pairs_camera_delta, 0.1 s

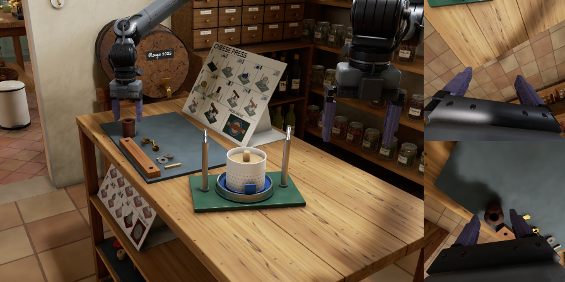R -277 -80 1418, -1 91 40, 99 6 -12, 66. L 255 -11 752, -2 91 40, 99 7 -12, 94. Base. Camera 1399, 1 -92 -40

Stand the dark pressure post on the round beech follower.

R: position x=+0 y=+16 z=+7 rotation rx=+0.0 ry=-0.1 rz=+0.2 | L: position x=-1 y=+0 z=+0 | base forward=+0 left=+0 turn_left=+0.0
